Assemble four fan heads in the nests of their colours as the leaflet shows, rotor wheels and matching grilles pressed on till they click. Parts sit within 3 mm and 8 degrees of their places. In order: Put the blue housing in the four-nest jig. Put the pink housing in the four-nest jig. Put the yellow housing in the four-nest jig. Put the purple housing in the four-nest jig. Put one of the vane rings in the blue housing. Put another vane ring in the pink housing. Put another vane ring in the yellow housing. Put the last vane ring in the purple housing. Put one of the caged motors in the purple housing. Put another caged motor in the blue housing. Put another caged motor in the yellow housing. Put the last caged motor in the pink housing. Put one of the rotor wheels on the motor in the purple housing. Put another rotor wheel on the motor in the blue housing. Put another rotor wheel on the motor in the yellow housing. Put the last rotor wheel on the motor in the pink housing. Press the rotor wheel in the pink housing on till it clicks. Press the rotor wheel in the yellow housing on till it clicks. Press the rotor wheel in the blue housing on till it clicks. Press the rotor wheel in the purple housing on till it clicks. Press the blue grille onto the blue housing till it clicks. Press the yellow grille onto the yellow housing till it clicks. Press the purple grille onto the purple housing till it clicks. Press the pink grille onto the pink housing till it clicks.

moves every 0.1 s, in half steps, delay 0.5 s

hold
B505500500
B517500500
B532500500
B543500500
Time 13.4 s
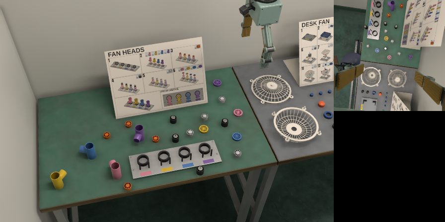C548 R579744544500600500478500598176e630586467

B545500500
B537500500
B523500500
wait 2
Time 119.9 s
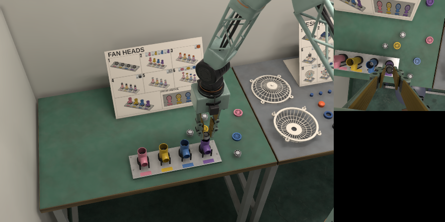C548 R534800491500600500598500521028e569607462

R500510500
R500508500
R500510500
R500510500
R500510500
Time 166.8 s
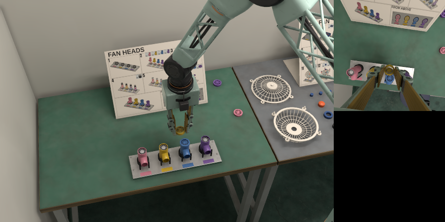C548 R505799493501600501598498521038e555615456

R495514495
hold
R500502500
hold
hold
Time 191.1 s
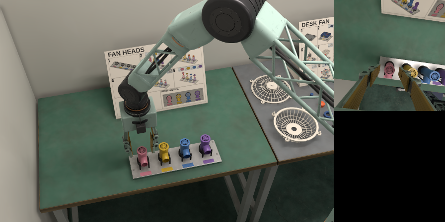C548 R472807478500600500598500522075e536629446

R510412511
R522400521
R531408531
R541426538
R543450540
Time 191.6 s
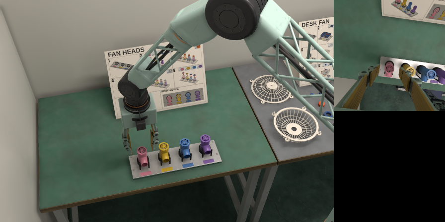C548 R472799478500600500598500522075e540624444

R539468538
R527482528
R517492517
R510496509
R505498505
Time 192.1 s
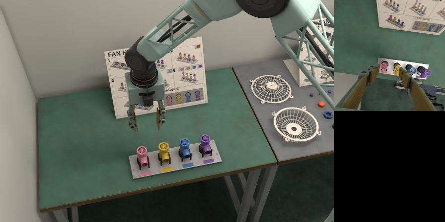C548 R481777486499600500598501522075e554609445

hold
hold
hold
hold
hold
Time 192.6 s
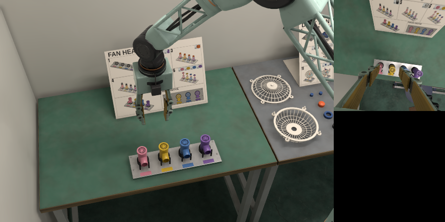C548 R485774491500600500598500522075e558607447

hold
hold
hold
hold
hold
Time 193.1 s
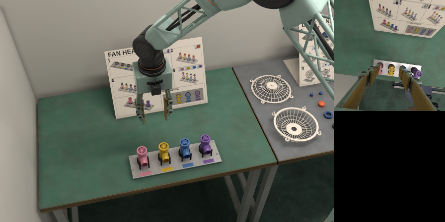C548 R485774491500600500598500522075e558607447

hold
hold
hold
hold
hold
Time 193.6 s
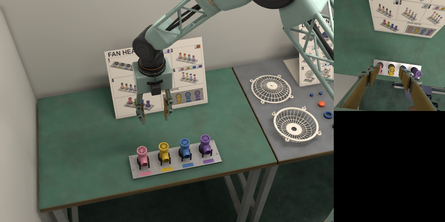C548 R485774491500600500598500522075e558607447

done
